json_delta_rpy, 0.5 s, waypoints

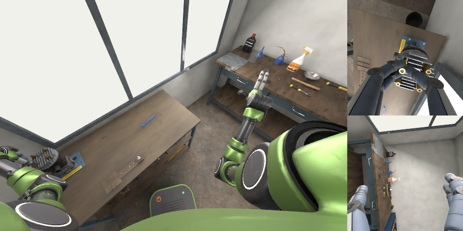R 547 -613 536, 77 -64 0, 0 0 100, 126, tips 0 -87 139, 12 86 140, -12 85 140. L 462 755 296, -7 -4 -100, 76 65 -8, 0, tips 0 8 146, 12 -9 147, -12 -10 147. Base. Camera 104 -14 1029, 56 -12 -82, -22 -98 0

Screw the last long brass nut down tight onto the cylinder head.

{"right": {"position": {"x": 0.1, "y": -0.6, "z": -0.3}, "rotation": {"roll": 0.1, "pitch": 0.0, "yaw": 0.0}, "thumb": {"thumb_x": 0.0, "thumb_y": 0.1, "thumb_z": 0.0}, "index": {"index_x": 0.0, "index_y": 1.0, "index_z": -0.8}, "middle": {"middle_x": 0.0, "middle_y": 0.2, "middle_z": -0.6}}, "left": {"position": {"x": -0.1, "y": 0.6, "z": -19.8}, "rotation": {"roll": 0.4, "pitch": -0.3, "yaw": 0.2}, "thumb": {"thumb_x": 0.0, "thumb_y": -7.3, "thumb_z": -2.8}, "index": {"index_x": 0.0, "index_y": 6.3, "index_z": -2.2}, "middle": {"middle_x": 0.0, "middle_y": 6.8, "middle_z": -2.8}}, "base": {"forward": 0.0, "left": -0.5, "turn_left": 0.0}}
